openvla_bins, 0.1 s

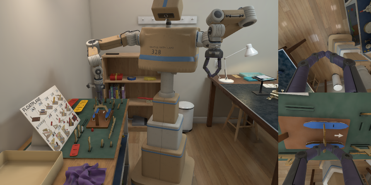R -277 68 1512, 2 93 37, 3 -37 93, 0, tips 0 -6 144, 0 7 146. L 404 -99 1169, 1 95 31, -94 -10 32, 0, tips 0 9 145, 0 -5 146. Base. Camera 667, -1 -95 -31

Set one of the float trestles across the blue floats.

128 130 129 129 129 128 0 128 128 128 128 128 128 128 128 128 128 128 128 0 128 128 128 128 128 128 128 128 128
